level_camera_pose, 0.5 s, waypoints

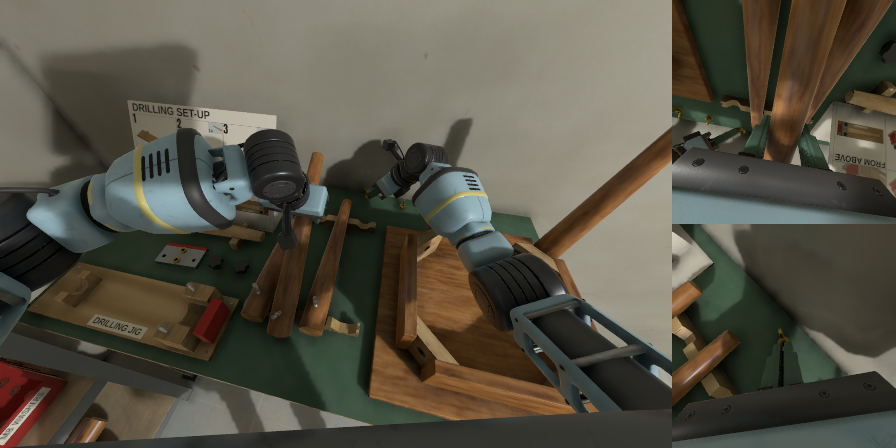R 114 474 545, -42 81 40, 68 0 73, 3. L -65 375 355, 8 90 42, -98 -1 22, 37. Base. Camera 519, 0 75 66, 100 0 0
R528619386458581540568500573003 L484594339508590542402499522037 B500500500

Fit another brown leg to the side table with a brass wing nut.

R528615386458582540569500573000 L480573320508591542402499522032
